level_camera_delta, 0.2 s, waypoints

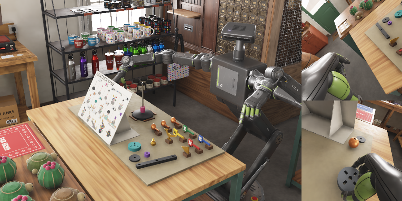R -206 955 2171, 21 93 -31, -83 0 -56, 40, tips 15 10 125, 15 85 126, 7 44 67, -10 40 59, -21 40 54. L 446 735 1376, 0 100 0, 83 0 56, 72, tips 15 12 123, 15 -106 124, 6 -43 74, -10 -40 66, -22 -39 60. Base. Camera 1008, 0 42 91, 100 0 0

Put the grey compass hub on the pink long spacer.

R501496500500500500485t502523497i502476497m500500498r500501498l500500499 L500500500500500500499t500500500i500500500m500500501r500500500l500500500 B500500500
